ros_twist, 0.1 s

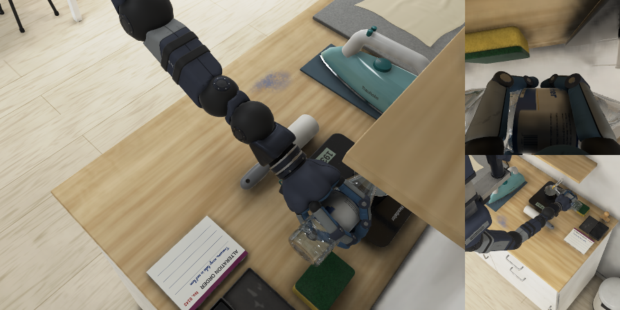R 678 -12 1018, 93 2 -37, 28 61 74, 15, tips 0 -20 142, 11 -3 137, -2 11 138, -9 1 138. Base. Camera 664 -341 1597, -34 44 -83, 73 68 5

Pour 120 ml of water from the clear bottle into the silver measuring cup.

twist: {linear: {x: -0.002, y: 0.024, z: 0.020}, angular: {x: 0.71, y: -0.03, z: -0.01}}
gripper: {position: 0.000}
thumb: {thumb_x: 0.000, thumb_y: 0.000, thumb_z: 0.000}
index: {index_x: 0.000, index_y: 0.000, index_z: 0.000}
middle: {middle_x: 0.000, middle_y: 0.000, middle_z: 0.000}
ring: {ring_x: 0.000, ring_y: 0.000, ring_z: 0.000}
cmd_vel: {linear: {x: 0.000, y: 0.000}, angular: {z: 0.00}}
